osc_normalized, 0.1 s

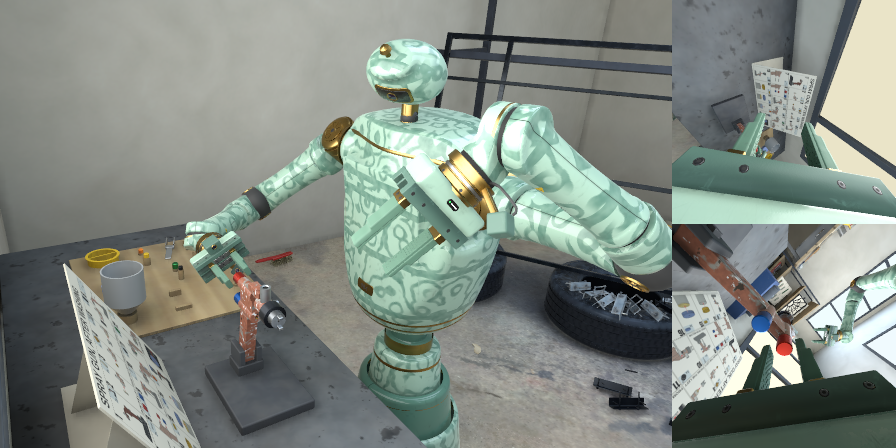R 461 -13 214, 1 100 0, -89 1 45, 32. L 439 402 435, 62 -35 -71, 69 -18 70, 52. Base. Camera 805 868 708, -51 -78 -37, -85 53 4

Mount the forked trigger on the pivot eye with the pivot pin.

[-0.002, -0.015, -0.002, -0.004, -0.024, -0.001, 0.42, 0.000, 0.000, 0.000, 0.000, 0.000, 0.000, 0.06, 0.000, 0.000, 0.000]
